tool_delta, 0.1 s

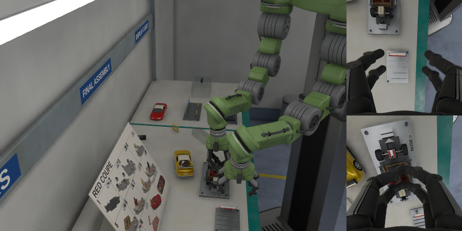R 182 805 1200, 11 99 6, 95 -8 -31, 0, tips 18 -5 146, 18 6 146, -18 8 147, -18 -5 146. L 211 753 995, 6 92 39, 99 0 -14, 75, tips 18 46 147, 18 -46 147, -18 -46 147, -18 46 147. Base. Camera 875, 0 44 90, 100 0 0

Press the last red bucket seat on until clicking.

R505499519500503500500t500500499i500498499m500492497r500506498 L500500500500500500501t500500500i500500500m500500500r500500500
